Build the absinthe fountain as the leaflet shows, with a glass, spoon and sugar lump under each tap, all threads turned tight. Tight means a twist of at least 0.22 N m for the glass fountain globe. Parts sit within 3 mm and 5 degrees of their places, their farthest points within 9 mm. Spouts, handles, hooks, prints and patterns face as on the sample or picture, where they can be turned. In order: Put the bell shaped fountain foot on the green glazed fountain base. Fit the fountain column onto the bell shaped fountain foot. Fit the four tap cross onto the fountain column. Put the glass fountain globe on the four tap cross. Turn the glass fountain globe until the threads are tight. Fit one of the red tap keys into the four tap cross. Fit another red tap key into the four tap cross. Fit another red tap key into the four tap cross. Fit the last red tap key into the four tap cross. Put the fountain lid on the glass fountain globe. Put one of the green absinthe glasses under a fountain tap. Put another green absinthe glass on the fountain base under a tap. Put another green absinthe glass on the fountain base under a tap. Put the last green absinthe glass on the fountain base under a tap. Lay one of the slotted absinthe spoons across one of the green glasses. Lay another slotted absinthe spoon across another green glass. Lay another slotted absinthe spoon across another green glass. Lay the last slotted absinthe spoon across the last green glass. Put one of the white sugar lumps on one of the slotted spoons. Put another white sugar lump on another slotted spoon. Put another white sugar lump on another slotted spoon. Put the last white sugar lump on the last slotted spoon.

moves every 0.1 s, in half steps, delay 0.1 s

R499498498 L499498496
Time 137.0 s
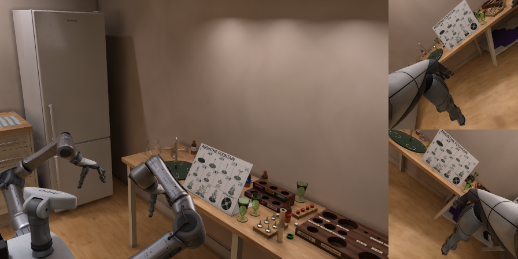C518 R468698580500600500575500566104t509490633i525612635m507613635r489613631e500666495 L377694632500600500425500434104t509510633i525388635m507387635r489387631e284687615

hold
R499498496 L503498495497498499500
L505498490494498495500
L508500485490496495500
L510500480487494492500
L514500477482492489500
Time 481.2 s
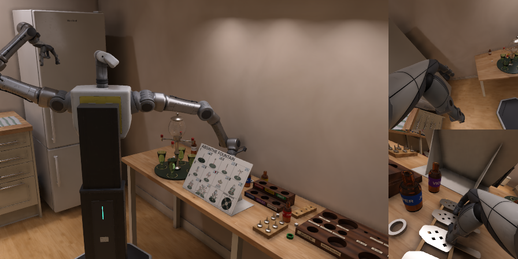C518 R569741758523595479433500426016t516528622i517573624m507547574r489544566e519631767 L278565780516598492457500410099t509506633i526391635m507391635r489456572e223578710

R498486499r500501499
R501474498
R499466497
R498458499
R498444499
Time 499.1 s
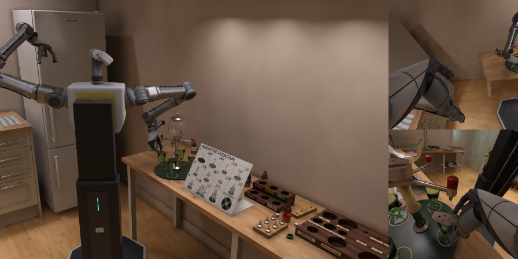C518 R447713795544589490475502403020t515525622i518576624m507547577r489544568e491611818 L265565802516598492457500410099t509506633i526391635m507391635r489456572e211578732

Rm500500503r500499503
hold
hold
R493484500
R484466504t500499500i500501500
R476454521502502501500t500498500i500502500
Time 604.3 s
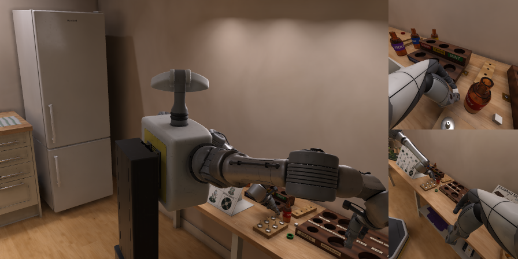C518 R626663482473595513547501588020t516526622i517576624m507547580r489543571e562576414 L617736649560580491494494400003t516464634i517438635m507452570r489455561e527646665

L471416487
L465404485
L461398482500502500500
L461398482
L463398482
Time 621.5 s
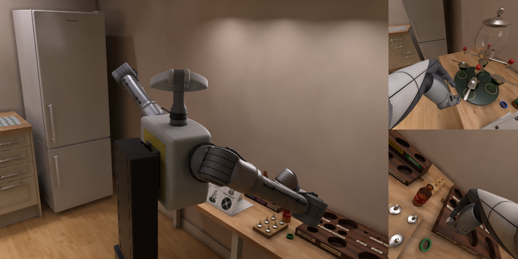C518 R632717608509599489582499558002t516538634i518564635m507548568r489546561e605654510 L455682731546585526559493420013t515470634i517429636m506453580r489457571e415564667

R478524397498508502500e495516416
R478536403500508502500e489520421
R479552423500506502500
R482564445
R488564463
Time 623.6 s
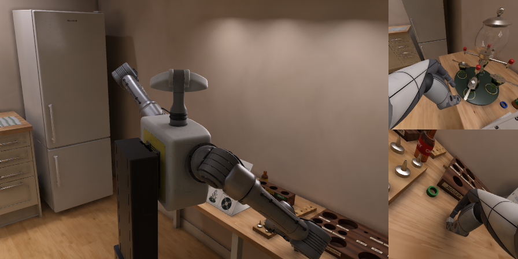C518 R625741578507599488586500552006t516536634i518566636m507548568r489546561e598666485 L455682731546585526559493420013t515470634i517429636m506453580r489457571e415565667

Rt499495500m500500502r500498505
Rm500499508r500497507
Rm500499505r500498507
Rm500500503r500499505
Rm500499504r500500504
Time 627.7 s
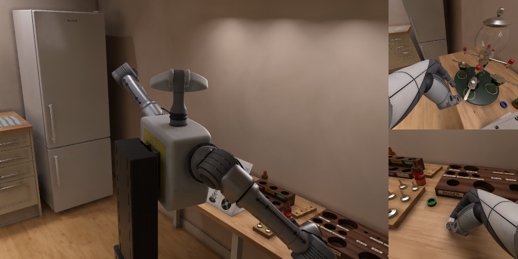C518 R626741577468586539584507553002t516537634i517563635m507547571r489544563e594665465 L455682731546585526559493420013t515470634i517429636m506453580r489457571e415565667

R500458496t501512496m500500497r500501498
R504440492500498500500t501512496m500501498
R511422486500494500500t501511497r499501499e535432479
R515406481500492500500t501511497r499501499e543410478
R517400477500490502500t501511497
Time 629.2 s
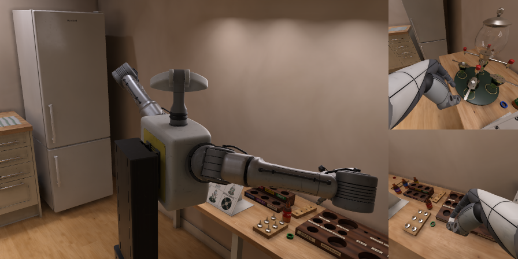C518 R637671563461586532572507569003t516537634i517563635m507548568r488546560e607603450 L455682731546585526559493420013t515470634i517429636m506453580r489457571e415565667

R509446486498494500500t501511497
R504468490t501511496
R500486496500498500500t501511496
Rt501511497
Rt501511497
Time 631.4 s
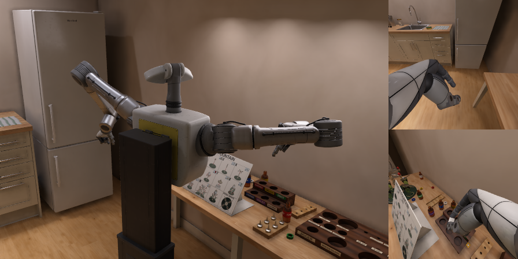C518 R603662682450586507527507596003t516537634i517563635m507548568r488546560e626596574 L362682745528585544590493457013t515470634i517429636m506453580r489457571e352565669

Rt501511497 B525544574
Rt501511496 B524541569
Rt501511496 L501496496 B522537564
Rt501511497 B520533557
Rt501511497 B517528548
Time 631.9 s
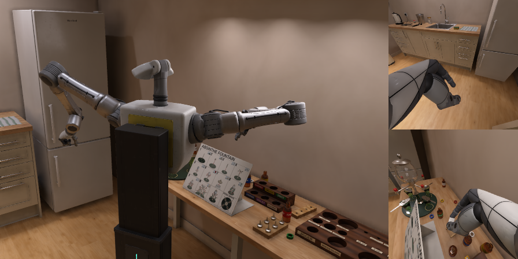C518 R559661736450587494501507600003t516537634i517563635m507548568r488546560e611595635 L310682734515585550598493482013t515470634i517429636m506453580r489457571e322564658

Rt501511497 B514522539
Rt501511497 B510516529
Rt501511497 B506511519
Rt501511497
Rt501511497
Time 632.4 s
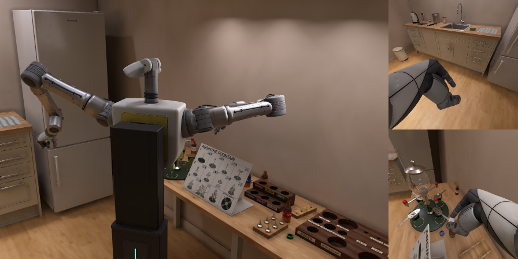C518 R537661755451587488490507599003t516537634i517563635m507548568r488546560e602595656 L289682725510585551600493493013t515470634i517429636m506453580r489457571e312564652

Rt501511497
Rt501511496
Rt501511496
Rt500511497
Rt500511497
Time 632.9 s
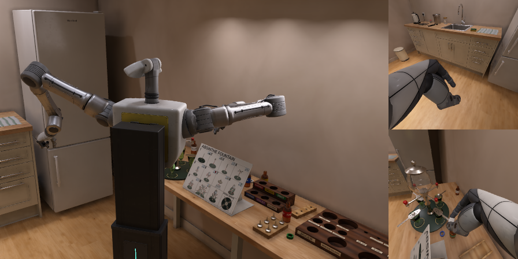C518 R537661755451586489490507599003t516537634i517563635m507548568r488546560e602596657 L289682724509585551600493494013t515470634i517429636m506453580r489457571e312565652

Rt500511497
Rt501512497
Rt500512497
Rt500511497
Rt500511496 E486498
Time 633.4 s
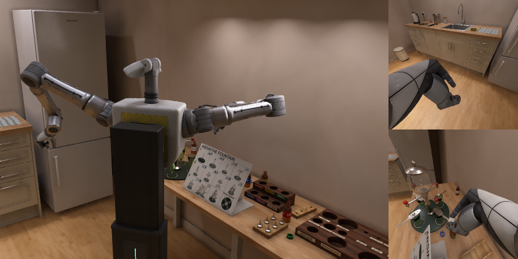C518 R537661755451586489490507599003t516537634i517563635m507548568r488546560e602596657 L289682724509585551600493494013t515470634i517429636m506453580r489457571e312565652

Rt500511496 E460496
Rt500511496 E426492
Rt500511497 E394489
Rt500511497 E370487
Rt500511497 E358486
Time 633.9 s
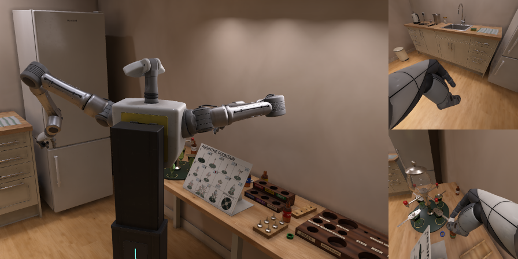C518 R537661755451586489490507599003t516537634i517563635m507548568r488546560e602596657 L289682725509585551600493494013t515470634i517429636m506453580r489457571e312565652

Rt500512497 E360486
Rt500512497 E376487
Rt500512496 E403490
Rt500511496 E439493
Rt500511496
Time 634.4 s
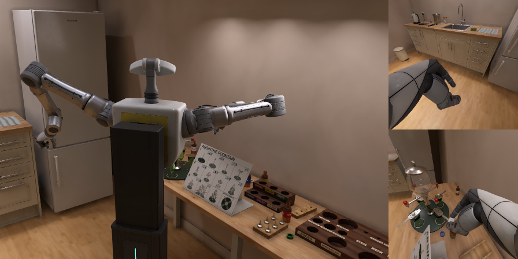C518 R537661755451586489490507599002t516537634i517563635m507548568r488546560e602596657 L289682725509585551600493494013t515470634i517429636m506453580r489457571e312565652

Rt500511496
Rt500511497
Rt500511497
Rt500511497
Rt500512497
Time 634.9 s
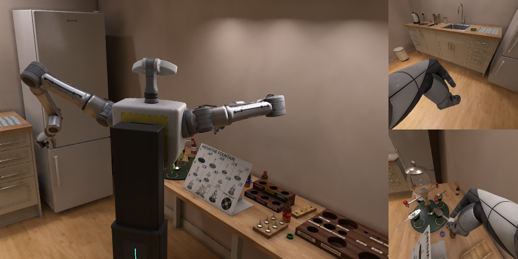C518 R537661755451586489490507599003t516537634i517563635m507548568r488546560e602596657 L289682725509585551600493494013t515470634i517429636m506453580r489457571e312565652

Rt500512497
R496508503500498500500t500511496
R494520511500494500500t500511496
R487538522500490500500t500511496
R483554533500488500500t500511497
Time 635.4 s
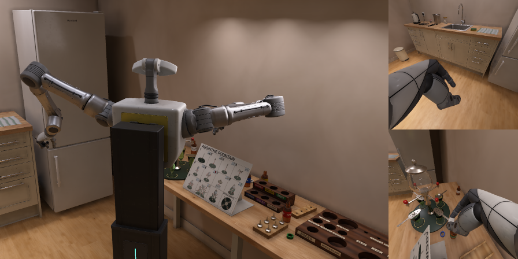C518 R536663756451586487487507599003t516537634i517563635m507548568r488546560e601597659 L289682724509585551600493494013t515470634i517429636m506453580r489457571e312565652

R476568542500486500500t500511497
R473574547502482500500t500511497
R471576545502480500500t500512497
R467576544502482500500t500512497
R459574545502482500500t500512496e442562570
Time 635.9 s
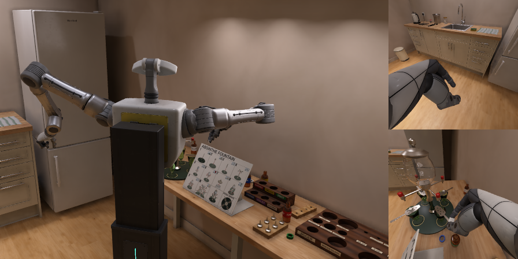C518 R529682768454586480472508596003t516537634i517563635m507548568r488546560e593612675 L289682725509585551600493494013t515470634i517429636m506453580r489457571e312565652

R452570544502482500500t500511496
R442562540502482500500t500511496
R433556535502484498500t500511496
R431544527502486498500t500511497
R434530519502488500500t500511497
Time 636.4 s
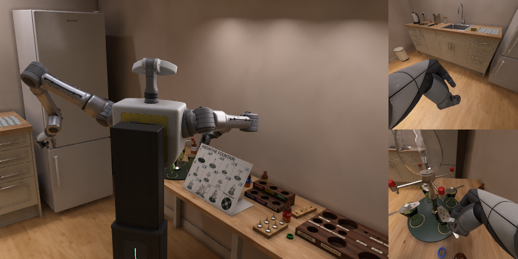C518 R515701779458586472456507589003t516537634i517563635m507548568r488546560e576629692 L289682725509585551600493494013t515470634i517429636m506453580r489457571e312565652

R449518510502492500500t500511497
R466508505502494500500t500512497e467506521
R484502501t500512497
R496498499500500500500t500512496
Rt500511496
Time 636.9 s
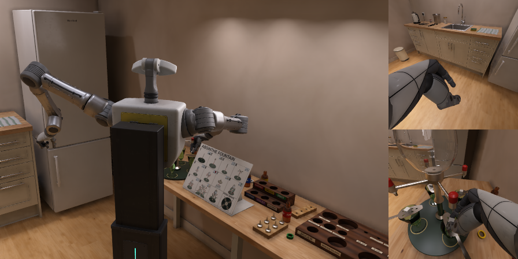C518 R502706783460586469449507586003t516537634i517563635m507548568r488546560e565633699 L289682725509585551600493494013t515470634i517429636m506453580r489457571e312564652

Rt500511496
Rt500511496
Rt500511497
Rt500511497
R501504496502500502500t500511497
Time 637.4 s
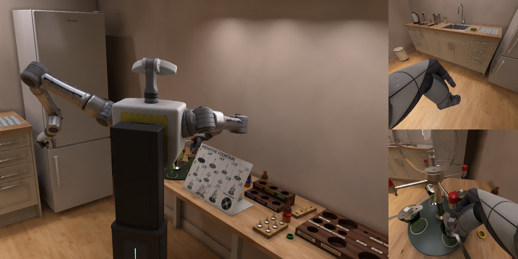C518 R502706783460586469449507586003t516537634i517563635m507548568r488546560e565633699 L289682725509585551600493494013t515470634i517429636m506453580r489457571e312565652

R503510495505502505500t500512497
R503512495505502505500t500512497
R502510498t500512496
R500506498502500502500t500511496
Rt500511496
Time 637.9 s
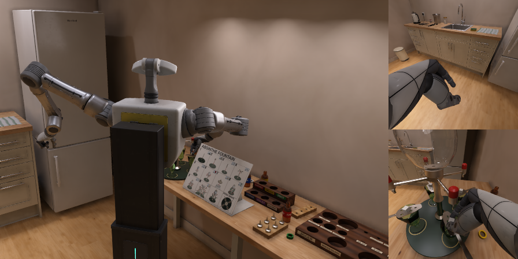C518 R503709783457586472450503586002t516537634i517563635m507548568r488546560e566636698 L289682725509585551600493494013t515470634i517429636m506453580r489457571e312564652

Rt500511496
Rt500511497
Rt500511497
Rt500511497
Rt500510497i502490497
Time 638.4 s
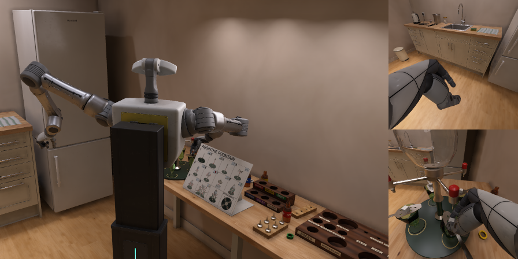C518 R502709783457586472450503586003t516537634i517563635m507548568r488546560e566636698 L289682725509585551600493494013t515470634i517429636m506453580r489457571e312565652

Rt500504499i501496499
Rt500499500i500501500
hold
Rt500499500
Rt500499500i500501500
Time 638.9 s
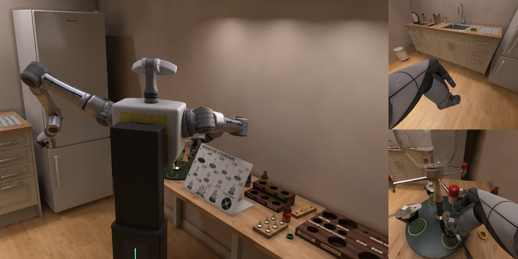C518 R502709783457586472450503586005t516535634i517565636m507548568r488546560e566636698 L289682725509585551600493494013t515470634i517429636m506453580r489457571e312565652

Rt500498500i500502500
Rt499495500i499506500m500500502r500499502
Rr500499506
Rm499499507
Rm499499504r501499506
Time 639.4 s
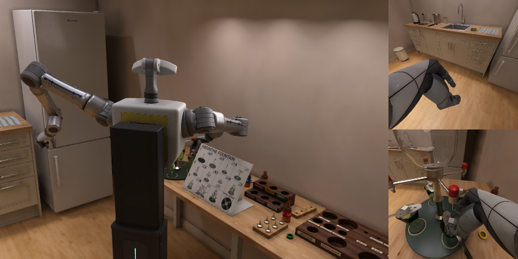C518 R502709783457586472450503586012t515531634i516570636m507548570r488545562e566636698 L289682725509585551600493494013t515470634i517429636m506453580r489457571e312565652

Rm500497505r501499505
Rm500498504r500499505
Rm500499504r500499503
hold
hold
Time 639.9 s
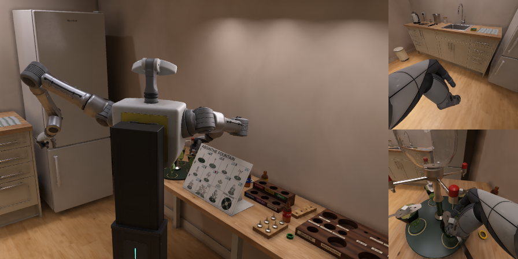C518 R502709783457586472450503586012t515530634i516572636m507545578r489543571e566636698 L289682725509585551600493494013t515470634i517429636m506453580r489457571e312565652

R508488501m500501501
R515472504m500501501
R526456508m500501501
R537446506m500501501
R556444497m500501501
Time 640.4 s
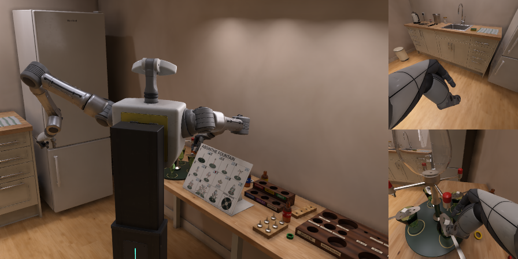C518 R506702785457586473450503586013t515530634i516572636m507546579r489543571e567634698 L289682725509585551600493494013t515470634i517429636m506453580r489457571e312565652

R574448484e538468482
R585450476
R591450473
R587454472
R577458476
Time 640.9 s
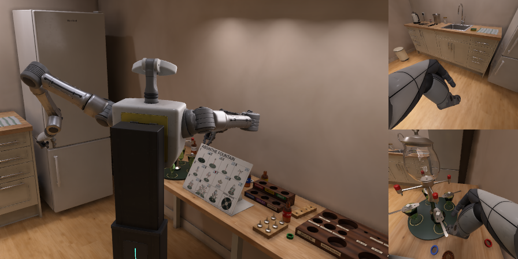C518 R530688780457586473450502587013t515530634i516572636m507547580r489543571e581625688 L289682724509585551600493494013t515470634i517429636m506453580r489457571e312565652

R558470481
R540480485e511488490
R521488493e502490500
R508494497
hold
